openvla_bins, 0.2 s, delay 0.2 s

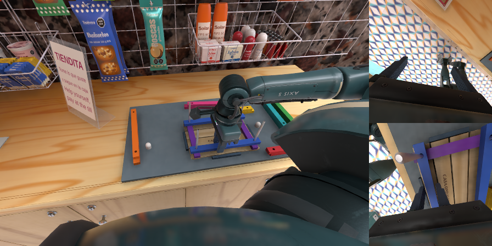R 111 70 519, -1 69 72, -16 -72 68, 28. L -566 88 106, 0 70 71, 83 -40 39, 110. Base. Head -34 46. Camera 474, 0 -70 -71

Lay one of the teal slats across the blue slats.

130 117 118 128 131 131 78 128 128 128 128 128 128 255 128 128 128 128 128
